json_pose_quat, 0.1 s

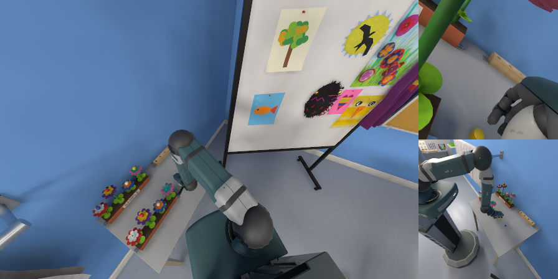R 492 211 29, 13 7 -99, 91 38 14, 14, tips 18 27 106, 17 67 108, 7 43 74. Base. Camera 15 148 962, 64 -21 -74, -32 -95 0
{"arm": {"position": [0.492, 0.211, 0.029], "rotation": [0.032, 0.551, 0.831, 0.065], "gripper": 0.014, "thumb": [0.018, 0.027, 0.106], "index": [0.017, 0.067, 0.108], "middle": [0.007, 0.043, 0.074]}, "base": [0.000, 0.000, 0.000]}

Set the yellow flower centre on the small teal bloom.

{"arm": {"position": [0.492, 0.210, 0.024], "rotation": [0.033, 0.551, 0.831, 0.066], "thumb": [0.018, 0.026, 0.106]}}
